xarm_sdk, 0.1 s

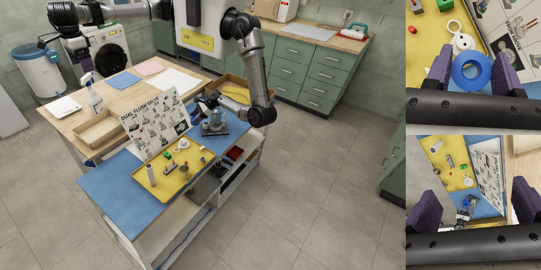R 596 -136 621, 4 3 -100, -8 -100 -4, 94. L 183 54 197, 65 -42 -63, -54 -84 0, 52. Base. Camera 912 732 1012, -55 -46 -69, -64 77 0
right.set_servo_cartesian([595.7, -135.6, 620.6, -177.8, -2.1, -4.6])
right.set_gripper_position(850)
left.set_servo_cartesian([182.8, 53.7, 196.9, 180.0, -50.9, -32.5])
left.set_gripper_position(472)
base.move(0.0, 0.0, 0.0)

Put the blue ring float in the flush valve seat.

right.set_servo_cartesian([595.4, -135.5, 620.6, -177.9, -2.2, -4.6])
left.set_servo_cartesian([131.6, 61.1, 213.8, 179.8, -51.2, -31.3])
left.set_gripper_position(385)
